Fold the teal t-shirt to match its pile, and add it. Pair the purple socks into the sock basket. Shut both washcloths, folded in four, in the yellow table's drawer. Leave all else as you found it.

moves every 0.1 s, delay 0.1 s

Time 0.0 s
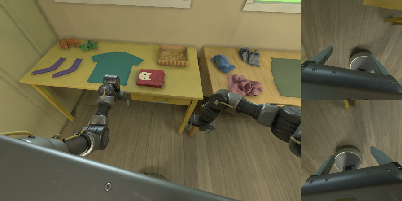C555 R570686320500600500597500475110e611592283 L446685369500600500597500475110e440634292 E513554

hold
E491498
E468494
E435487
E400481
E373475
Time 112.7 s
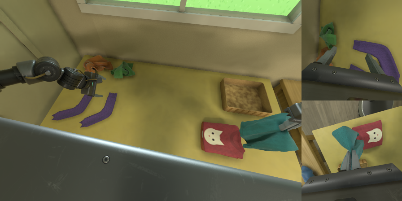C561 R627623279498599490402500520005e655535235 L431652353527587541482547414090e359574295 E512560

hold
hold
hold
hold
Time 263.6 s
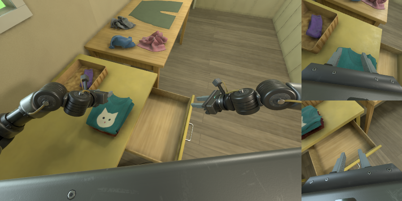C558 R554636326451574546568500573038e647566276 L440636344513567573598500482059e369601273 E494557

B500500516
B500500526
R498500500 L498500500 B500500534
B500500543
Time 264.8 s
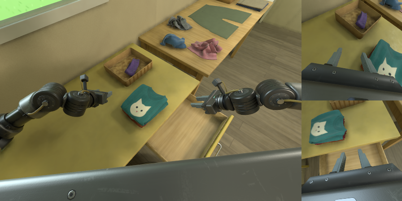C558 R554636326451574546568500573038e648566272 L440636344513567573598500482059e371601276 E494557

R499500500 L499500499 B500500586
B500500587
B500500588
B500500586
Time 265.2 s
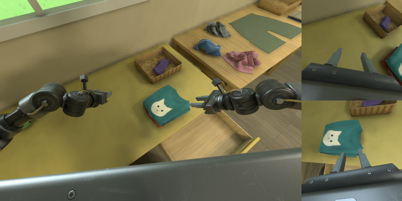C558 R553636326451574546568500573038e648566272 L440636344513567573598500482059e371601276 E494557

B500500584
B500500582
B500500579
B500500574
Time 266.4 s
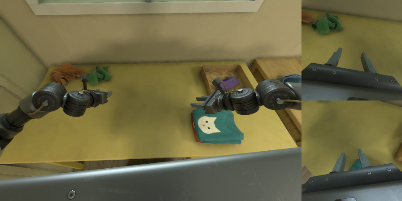C558 R554636326451574546568500573038e647566275 L440636344513567573598500482059e370601273 E494557

R501500499 L502499500
hold
hold
hold
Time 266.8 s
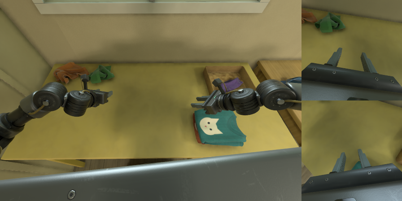C558 R554636326451574546568500573038e647566276 L440636344513567573598500482059e369601273 E494557

R500499500
hold
hold
hold
L498502505500497500500
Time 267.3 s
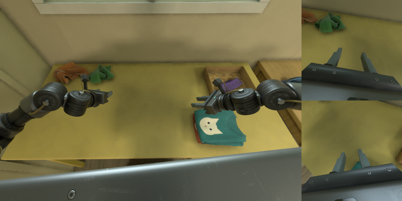C558 R554636326451574546568500573038e647566276 L440636344513567573598500482059e370601273 E494557

L496504512500493500497
L494507520501489500500
L493508525501486500500
L492509526501484500500
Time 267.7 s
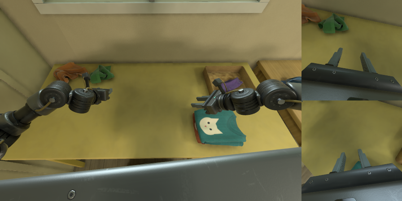C558 R554636326451574546568500573038e647566276 L438638350505567574600500493056e372603275 E494557

L492508526501484501497e521506516
L492509524501484501500e521505516
L492509523501484500500e520503514
L492510522501484500500e520503513
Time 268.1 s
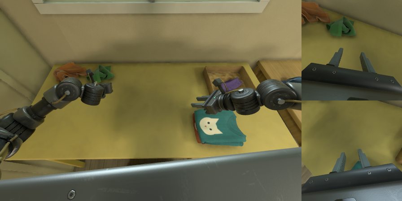C558 R554636326451574546568500573038e647566276 L436642360488566574599501515053e380606280 E494557

L492508521501484500496e520501514
L492508519501484500500e521501515
L493508518501484500500e521501514
L494509516501484500500e522500513
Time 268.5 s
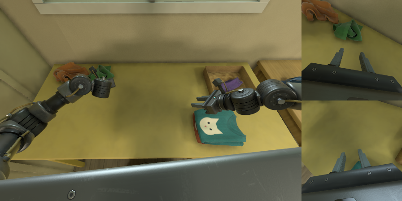C558 R554636326451574546568500573038e647566276 L432645368472565570593500537049e388606286 E494557

L494508515501484500496
L494508512501484500500
L494509512500484501500
L493512514500484501500
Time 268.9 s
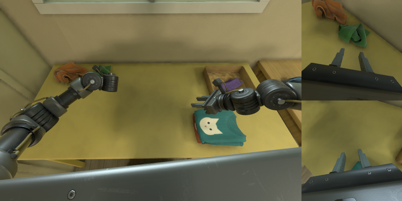C558 R554636326451574546568500573038e647566276 L430649374456564563582500557045e397607291 E494557

L492514517501484501496
L492516517501484501500
L493516516501484501500
L493517513501484501500
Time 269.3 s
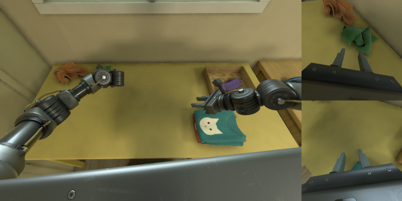C558 R554636326451574546568500573038e647566276 L427655381442563551567501574041e408604298 E494557

L494516509502485501497
L496512505501488501500
L498509502501491500500
L499505500
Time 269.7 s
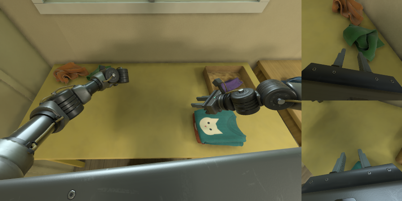C558 R554636326451574546568500573038e647566276 L424661385432562540551501586038e420602303 E494557

hold
hold
hold
hold
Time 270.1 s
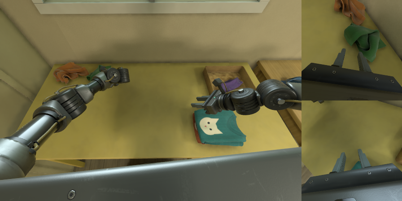C558 R554636326451574546568500573038e647566276 L425662385431562539549500587038e423601303 E494557

L498501500
L495502501500500500497
L491504501
L489504502500500500497
L488505502
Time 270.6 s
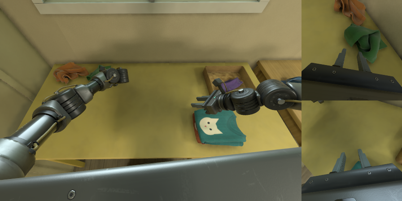C558 R554636326451574546568500573038e647566276 L423663385431562539549500587035e422601303 E494557

L488504503
L488504503
L488503504
L488503504
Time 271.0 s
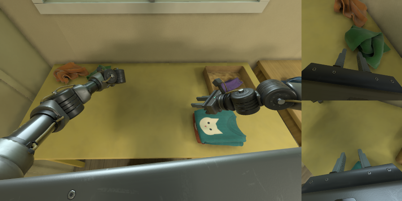C558 R554636326451574546568500573038e647566276 L418664386431562539549500587033e421601303 E494557

L488503505
L489503506
L490503506
L492502505
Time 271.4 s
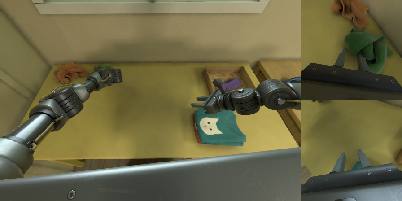C558 R554636326451574546568500573038e647566276 L413666388431562539549500587033e421600304 E494557

L494501504
hold
hold
L499499500500500500497
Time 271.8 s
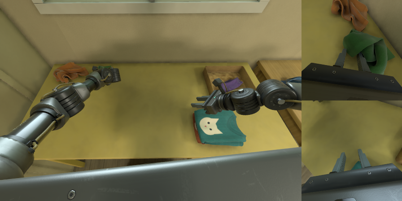C558 R554636326451574546568500573038e647566276 L411666390431562539549500587033e422599305 E494557

L499500500e502497502
hold
hold
hold
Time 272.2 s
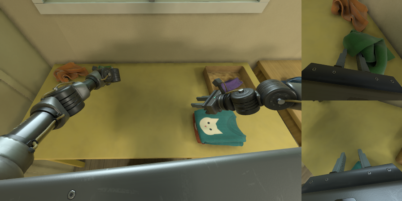C558 R554636326451574546568500573038e647566276 L411666390431562539549500587030e422598305 E494557

hold
hold
L500500500500500500495
hold
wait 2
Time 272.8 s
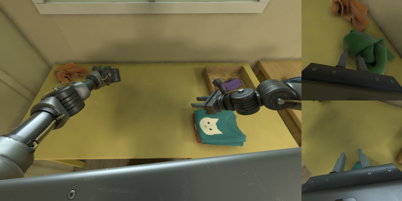C558 R554636326451574546568500573038e647566276 L411667390431562539549500587025e422598305 E494557

L500499500500500500493
hold
hold
hold
L499500499500500500494
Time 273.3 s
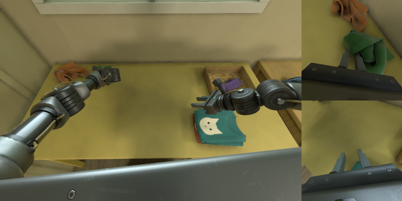C558 R554636326451574546568500573038e647566276 L411666390431562539549500587018e422598305 E494557

hold
hold
hold
L501500500500500500496
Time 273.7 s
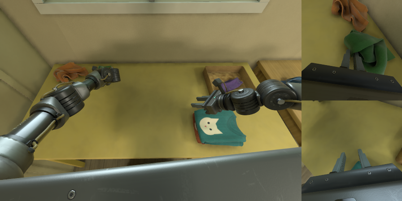C558 R554636326451574546568500573038e647566276 L410666390431562539549500587012e422598305 E494557

hold
hold
hold
L499500500500500500495
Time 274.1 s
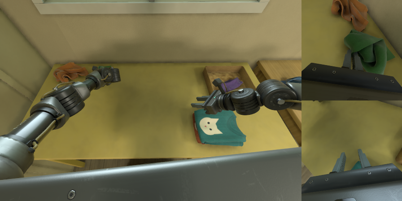C558 R554636326451574546568500573038e647566276 L411666390431562539549500587007e422598305 E494557

hold
hold
hold
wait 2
L501495499500502500500
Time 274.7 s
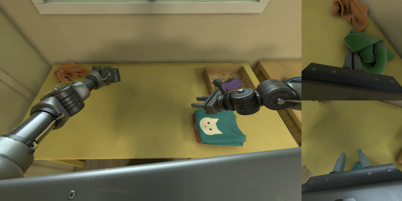C558 R554636326451574546568500573038e647566276 L410666390431562539549500587004e422598305 E494557

L501490498500505500500
L500483496499509499500
L499479494499512499500
L499476493499513499500
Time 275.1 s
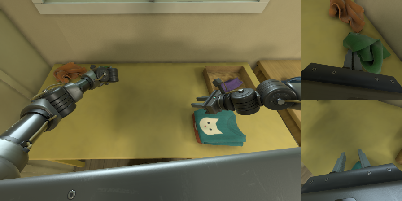C558 R554636326451574546568500573038e647566276 L411662389435562544557500582004e414599303 E494557

L500476492499513500500
L500475492499512500500
L501476492499512499500
L500476492500512499500e474497489
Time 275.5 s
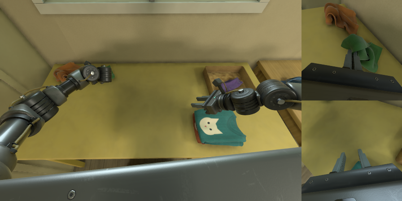C558 R554636326451574546568500573038e647566276 L411652386445563554570500571004e399599298 E494557

L500477491500512499500
L500478491499512500500
L501480491499513500500
L502481492499514500500
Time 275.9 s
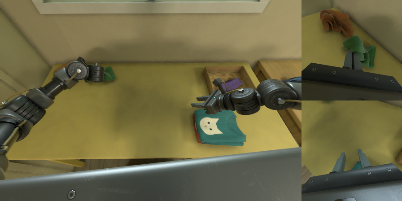C558 R554635326451574546568500573038e647566276 L411642382455564562581500558003e390598294 E494557

L503483492500514500500
L504485492499515500500
L505485491499515500500
L506485490499515499500e481490490
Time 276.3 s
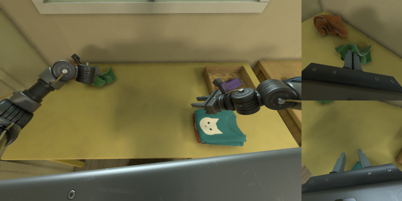C558 R554635326451574546568500573038e647566276 L412635379469565570592501540003e381597289 E494557

L507485490500515499500
L508484490500515500500
L509484489499515500500
L510484488499515500500
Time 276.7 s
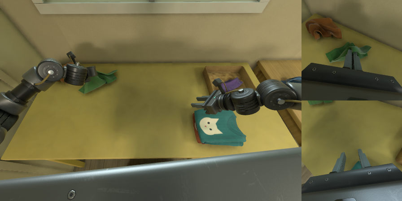C558 R554636326451574546568500573038e647566276 L415629374484565574598501520003e374593285 E494557

L510484488499515500500
L511484488499515500500
L510484489499515500500
L511485489499515499500
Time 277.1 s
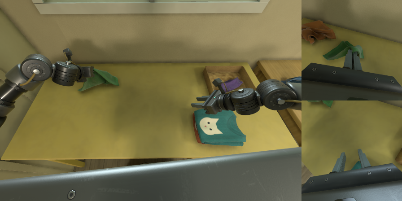C558 R554636326451574546568500573038e647566276 L419623370500566575600501500003e368589282 E494557

L512486489499515499500
L512486489500515500500
L513486490500515500500
L514486491499515500500
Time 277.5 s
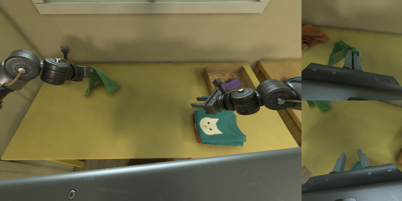C558 R554636326451574546568500573038e647566276 L424617365515566573598501479003e364586279 E494557

L515485491499515500500
L519483489499514500500
L525481488499514500500
L528480488499513500500
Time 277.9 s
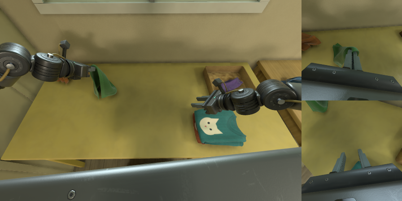C558 R554636326451574546568500573038e647566276 L431611361529567568592501460003e362582279 E494557

L530481488498512501500
L531483488498511501500e508482518
L532484489499511501500e507477518
L533486490499511500500e508477517
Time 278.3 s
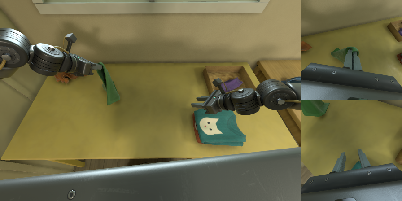C558 R554636326451574546568500573038e647566276 L443604356539569561584501445003e365577285 E494557

L533487491499511500500e509477517
L534487492499510500500e512481518
L533489492499509501500
L528491494499508501500
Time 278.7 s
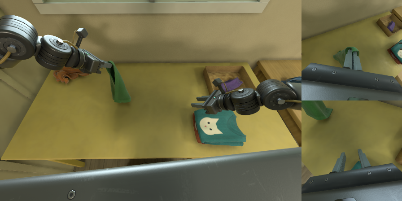C558 R554636326451574546568500573038e647566276 L456598352547570554575500434003e369568293 E494557

L521494496499506500500e510491511
L511497498e504492505
hold
L500499499500501500500
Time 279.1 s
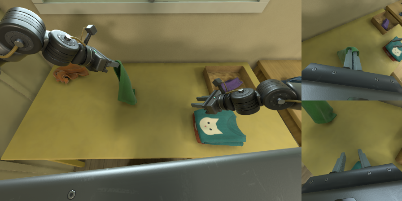C558 R554636326451574546568500573038e646566276 L464596351550571550571500429003e374564297 E494557

hold
hold
hold
hold
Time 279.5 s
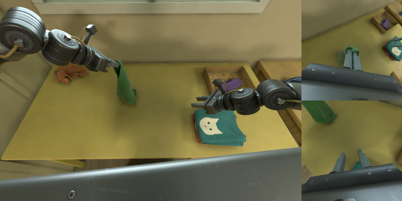C558 R554636326451574546568500573038e647566276 L464596350550571549570500429003e374564297 E494557

hold
R500497500 L499497500
R500492500e500492500 L499492500e500493500
R500484500e500484500 L500484500e500485500
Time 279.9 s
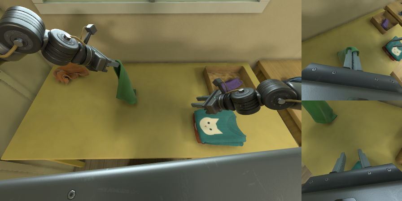C558 R554635326451574546568500573038e647566276 L464596351550571549570500429003e374564298 E494557

R500477500e500478500 L500477499e500478500
R500473499e500476500 L500473499e500475501
R500475499e500477500 L500475499e500476501
R500479500e500479500 L500479500e500479500
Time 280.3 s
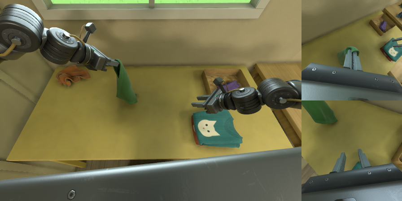C558 R554634326451574546568500573038e647566276 L464594351550571550570500429003e374564298 E494557

R500479501e500479500 L500479500e500479500
R500478500e500478500 L500478500e500479500
R500479499e500479500 L500479500e500479500
R500480499e500480500 L500480500e500480500
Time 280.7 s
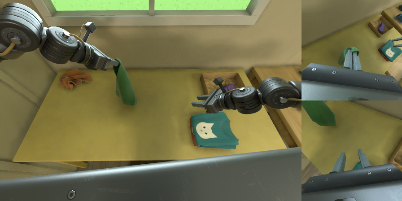C558 R554634326451574546568500573038e647566276 L464594350550571549570500429003e374564298 E494557

R500480500e500480500 L500480500e500480500
R500480501e500480500 L500480500e500480499
R500481500e499479500 L500481500e499480499
R500485500e499481500 L500484499e499483498
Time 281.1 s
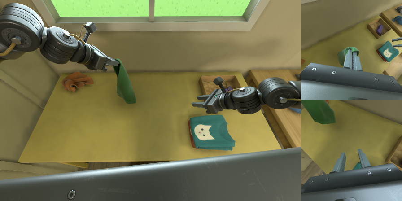C558 R554634326451574546568500573038e647566276 L464595351550571549570500429003e374564298 E494557

R500491499 L500491499
hold
hold
R500499501
